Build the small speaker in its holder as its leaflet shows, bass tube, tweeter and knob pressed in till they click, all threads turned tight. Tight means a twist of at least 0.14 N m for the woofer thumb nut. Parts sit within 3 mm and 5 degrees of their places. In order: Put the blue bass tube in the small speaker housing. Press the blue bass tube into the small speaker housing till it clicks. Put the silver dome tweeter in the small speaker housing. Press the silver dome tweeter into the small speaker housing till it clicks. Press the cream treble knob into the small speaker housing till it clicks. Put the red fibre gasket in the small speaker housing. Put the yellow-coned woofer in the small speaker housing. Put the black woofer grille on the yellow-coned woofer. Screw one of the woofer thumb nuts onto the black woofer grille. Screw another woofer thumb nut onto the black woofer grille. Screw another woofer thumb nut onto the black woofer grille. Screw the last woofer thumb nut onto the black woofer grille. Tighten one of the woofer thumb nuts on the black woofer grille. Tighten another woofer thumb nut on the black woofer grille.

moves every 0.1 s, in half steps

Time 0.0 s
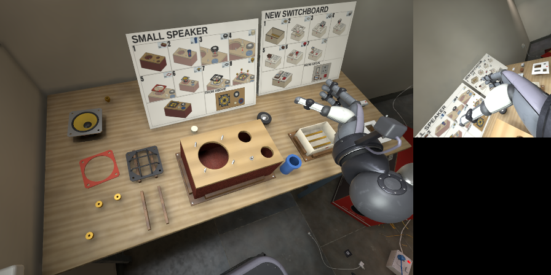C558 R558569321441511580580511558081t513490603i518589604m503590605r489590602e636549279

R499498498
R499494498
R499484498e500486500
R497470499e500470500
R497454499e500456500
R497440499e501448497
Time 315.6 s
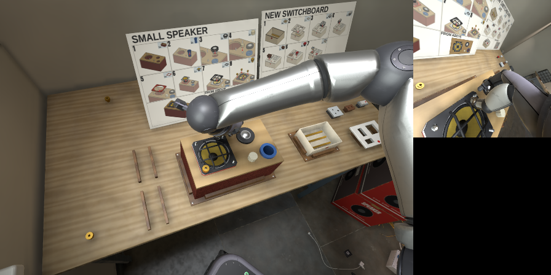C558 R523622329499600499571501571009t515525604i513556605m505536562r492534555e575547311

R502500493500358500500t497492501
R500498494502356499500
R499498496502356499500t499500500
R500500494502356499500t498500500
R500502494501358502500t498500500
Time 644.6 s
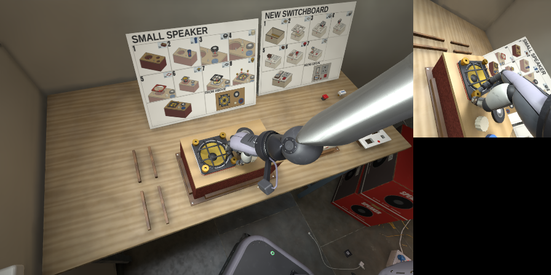C558 R530622310501600499431501572005t512527604i513552604m506538553r492536547e583512292

R497498497503616501500e435508409
R497498497503612501500e458520473
R497500497500620500500
R499500496499630498500
R498500494497636499500
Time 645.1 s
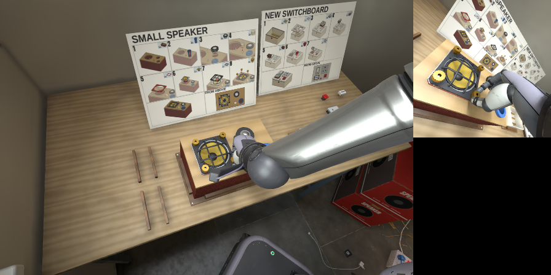C558 R530621310499600501510499599006t513526604i513551604m506538553r492536547e573516283

R497500492497630499500
R497500492497592499500
hold
hold
hold
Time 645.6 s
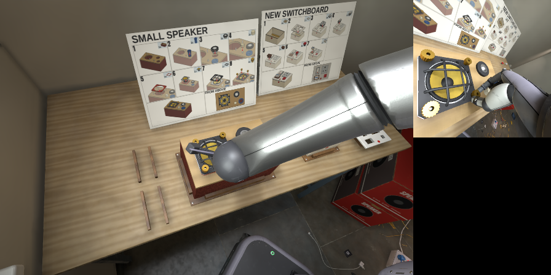C558 R530622309500600500557500582005t514528604i513552604m506538553r492536547e567522287

hold
hold
hold
R497498499500458500500t501511496i501490497e510482486
R498498501500416500500t500503499i500497499
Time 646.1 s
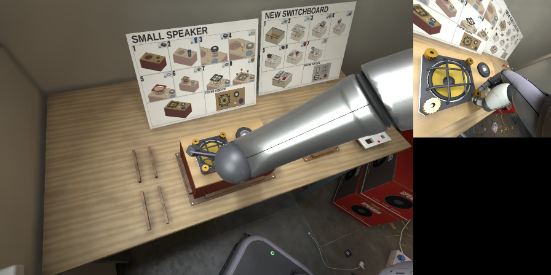C558 R530622309500600500547500588005t514528604i513553605m506538553r492536547e567522286

R500498500500382500500t500499500i500501500
R500498500500370500500t500498500i500502500
R499498498500368500500t500498500i500502500e544460480
R503500497499370498500e546468502
R504500494499370498500i500499500e560480555
